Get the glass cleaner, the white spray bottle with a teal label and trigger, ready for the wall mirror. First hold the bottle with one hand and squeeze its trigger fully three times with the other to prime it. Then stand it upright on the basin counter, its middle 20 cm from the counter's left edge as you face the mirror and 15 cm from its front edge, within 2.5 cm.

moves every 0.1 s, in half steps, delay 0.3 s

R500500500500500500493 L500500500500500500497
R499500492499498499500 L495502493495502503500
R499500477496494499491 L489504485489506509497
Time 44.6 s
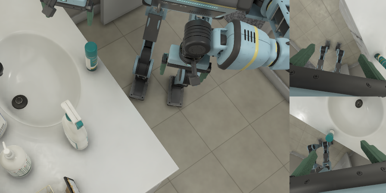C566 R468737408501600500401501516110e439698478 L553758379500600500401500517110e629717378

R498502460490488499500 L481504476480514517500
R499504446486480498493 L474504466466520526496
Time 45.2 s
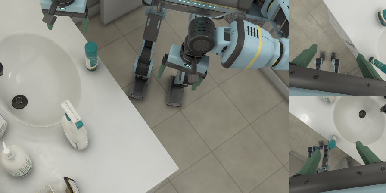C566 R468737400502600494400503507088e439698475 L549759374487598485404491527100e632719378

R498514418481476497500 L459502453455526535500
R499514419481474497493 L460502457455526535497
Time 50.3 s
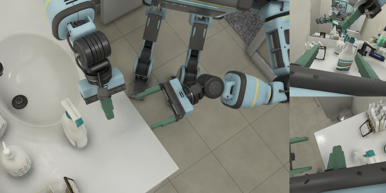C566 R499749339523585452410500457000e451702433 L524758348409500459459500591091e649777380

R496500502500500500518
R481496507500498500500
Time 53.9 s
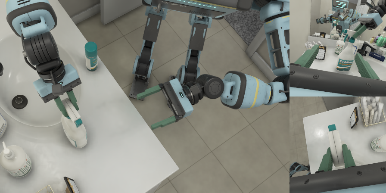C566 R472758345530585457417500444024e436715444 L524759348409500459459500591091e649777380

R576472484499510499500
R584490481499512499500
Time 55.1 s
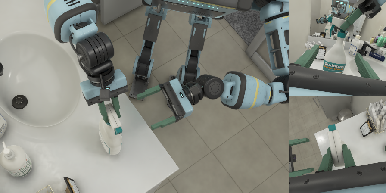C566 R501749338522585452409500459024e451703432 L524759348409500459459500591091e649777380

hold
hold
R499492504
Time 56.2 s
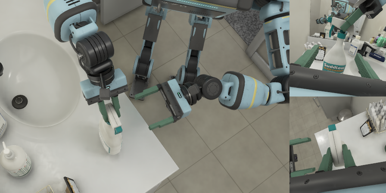C566 R501749338522585452409500458024e451703432 L523758347409500459459500591091e647778380

L436494473500500500496e430494497
L446496476e442488497
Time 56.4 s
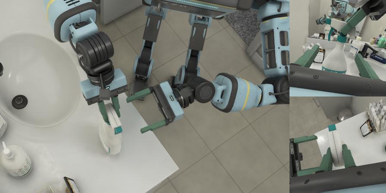C566 R501749338522585452409500458024e451703432 L515757344409500459459500591091e640779379

L453498480500498500491e452486497
L464500484e462488498
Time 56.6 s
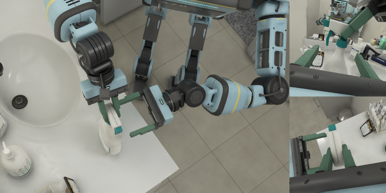C566 R501749338522585452409500458024e451703432 L507756340409500459459500591091e631779378

L472498489
L486498495
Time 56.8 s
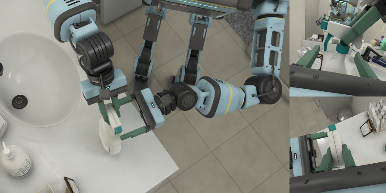C566 R501749338522585452409500458024e451703432 L501756338409500459459499591081e625778378

L496498499
hold
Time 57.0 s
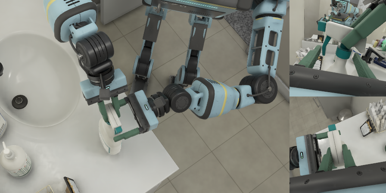C566 R501749338522585452409500458024e451703432 L497756336409500458458499591080e620776378

L501500501500500500460
L501498501500500500460
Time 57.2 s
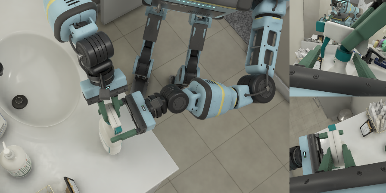C566 R501749338522585452409500458024e451703432 L496756335409500458458499591080e618776378

L501498501500500500460
L499496507497502500460
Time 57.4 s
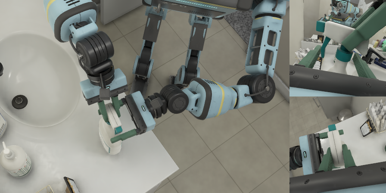C566 R501749338522585452409500458024e451703432 L496756335409500458458499591080e618776378

L501500501497500500490
L501498501499500501490
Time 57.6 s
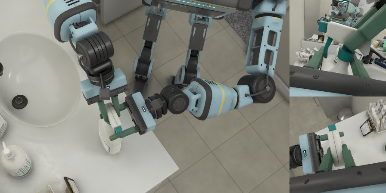C566 R501749338522585452409500458024e451703432 L496756335409500458458499591053e618776378

L501498501500500500526
hold
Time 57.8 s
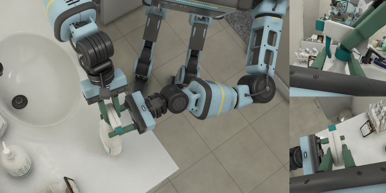C566 R501749338523584451409500459024e451703432 L496756335409500459459499591048e618776378

hold
hold
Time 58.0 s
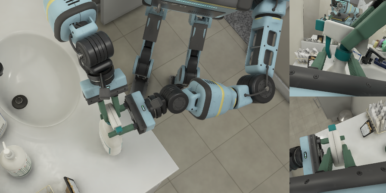C566 R501749338522584451409500458024e451703432 L496756335409500459459499591048e618776378

hold
L500500500500500500460
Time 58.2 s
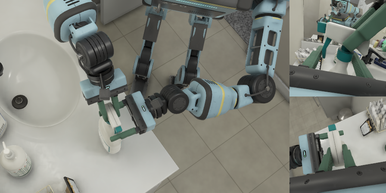C566 R501749338522585453409500458024e451703432 L496756335409500459459499591074e618776378

L500500500500500500460
L501498501500500500460
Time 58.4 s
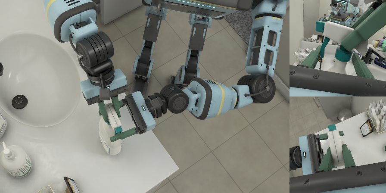C566 R501749338522585452409500458024e451703432 L496756335409500458458500591074e618776378

L500496503497500500490
L501498501499500499490
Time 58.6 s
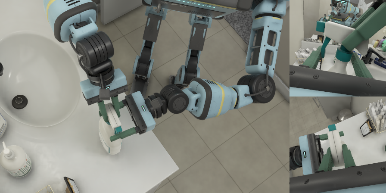C566 R501749338522585452409500458024e451703432 L496756335409500458458499591063e618776378

L501498501500500500490
L501498501500500500490
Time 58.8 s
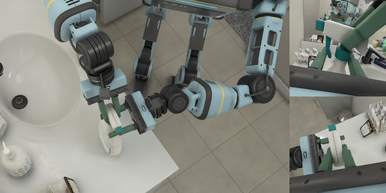C566 R501749338523584451409500458024e451703432 L496756335409500458458499591049e618776378

hold
L501498499497500500526
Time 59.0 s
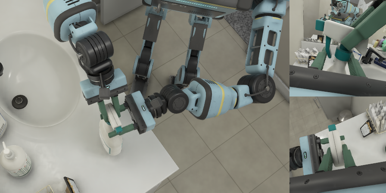C566 R501749338523584451409500458024e451703432 L496756335409500458458500591048e618776378

hold
hold
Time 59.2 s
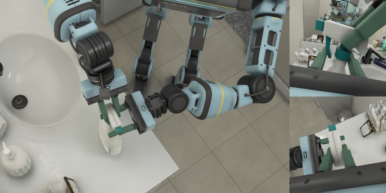C566 R501749338523584451409500458024e451703432 L496756335409500458458499591048e618776378

hold
L500500503
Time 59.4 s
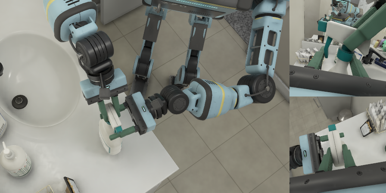C566 R501749338522585452409500458024e451703432 L496756335409500458458500591057e618776378

L500500503500500500460
L500500503500500500460
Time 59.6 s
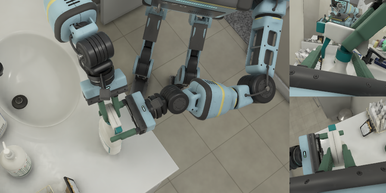C566 R501749338522585452409500458024e451703432 L496756335409500459459500591074e618776378

L501500501500500500460
L498498506500502500460
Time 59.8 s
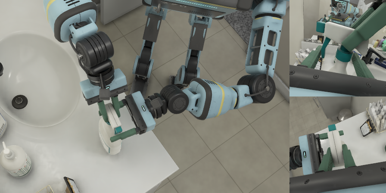C566 R501749338522585452409500458024e451703432 L496756335409500458458500591074e618776378

L501500501500500500490
L501498501500500500490
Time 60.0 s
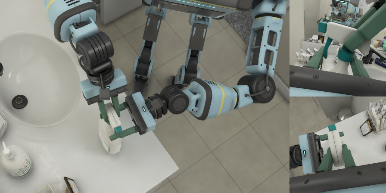C566 R501749338522585453409500458024e451703432 L496756335409500458458500591060e618776378

L503498500500500500490
hold
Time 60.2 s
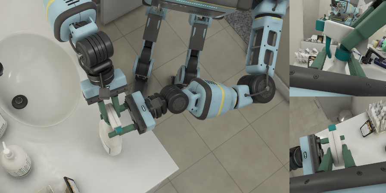C566 R501749338523584451409500459024e451703432 L496756335409500459459500591049e618776378

hold
hold
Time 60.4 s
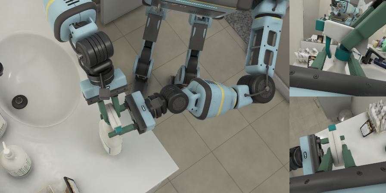C566 R501749338523584451409501459024e451703432 L496756335409500459459499591048e618776378

hold
L500498500499500499536
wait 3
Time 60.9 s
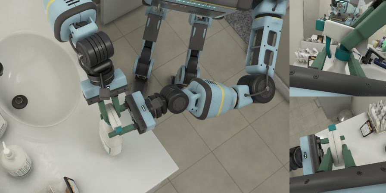C566 R501749338523584451409500459024e451703432 L496756335409500459459499591048e618776378

hold
hold
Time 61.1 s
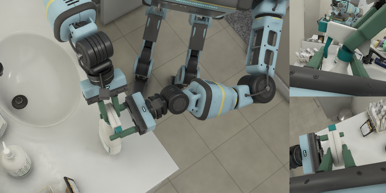C566 R501749339522585453409501458024e451703432 L496756335409500458458500591067e618775378

L515500508
L541500520
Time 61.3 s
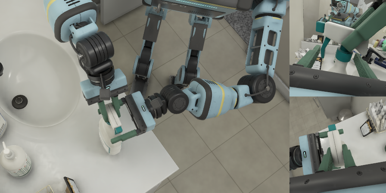C566 R501749338522585452409500458024e451703432 L496756335409500459459500591084e618775378

L563498529500500500504
L572500534
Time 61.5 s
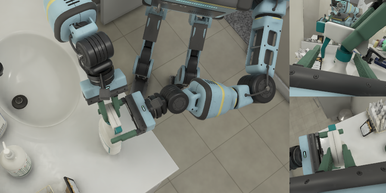C566 R501749338522585452409500458024e451703432 L496756335409500459459500591084e618775378

R501502501 L570500532500500500513
R501518501 L563500529
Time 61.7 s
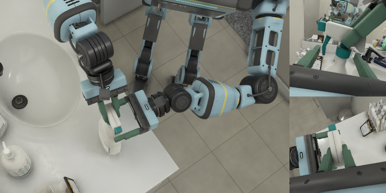C566 R501749338522585452409500458024e451703432 L500756337409500458458500591084e622777378

R501530501 L551498524500500500511
R500532503 L541498520
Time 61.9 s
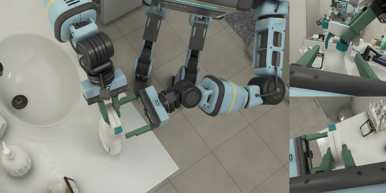C566 R501749338522585452409500458024e451703432 L508756341409500458458500591088e630779378

R500528503501500501500 L528498514
R500520503
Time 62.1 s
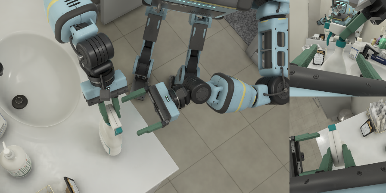C566 R501752338522585452409500459024e451704432 L515756344409500458458500591099e637781379

R501508501 L501500501
R500500503499500499500
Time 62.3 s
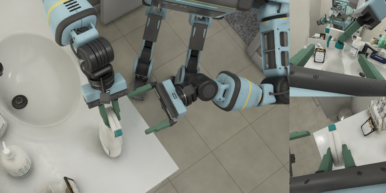C566 R501755338522585452409500459024e450705431 L519756345409500458458500591110e642782380

hold
R501500501
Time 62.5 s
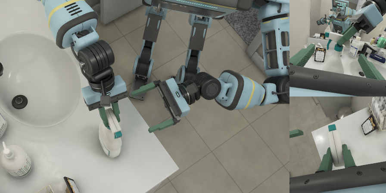C566 R501759338522585452409500459024e450706431 L521756347409500458458500591110e643782380

hold
R503506500500500500528
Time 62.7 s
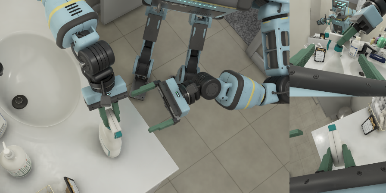C566 R501759338521585452409500459024e450706431 L521756347409500458458500591110e643782380

R501506499
hold
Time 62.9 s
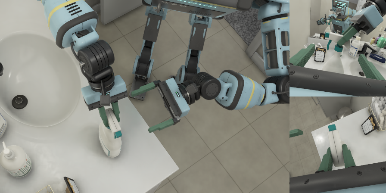C566 R501759338522585452409500459024e450706431 L521756347409500458458500591110e643782380

hold
hold
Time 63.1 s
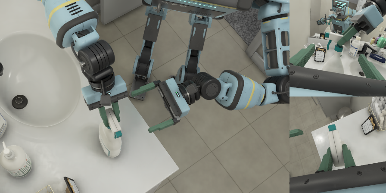C566 R501759338521585452409500459024e450706431 L521756347409500458458500591110e643782380

hold
R499490504500500500515
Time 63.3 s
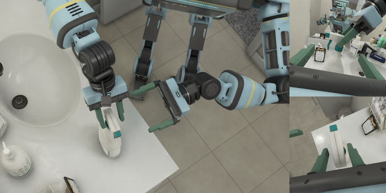C566 R501760338521585452409500459052e450706430 L521756347409500458458500591110e643782380

R496472510
R494454516500500500527
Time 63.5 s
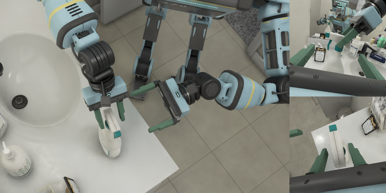C566 R501760338522585452409500459052e450706431 L521756347409500458458500591110e643782380

R491446519
R491450519500500500515
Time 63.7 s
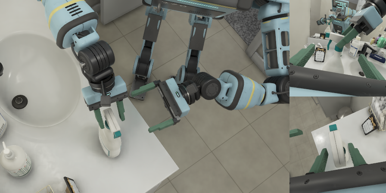C566 R501759338522585452409500459055e450706431 L521756347409500458458500591110e643782380

R493456517
R494460513500500500515
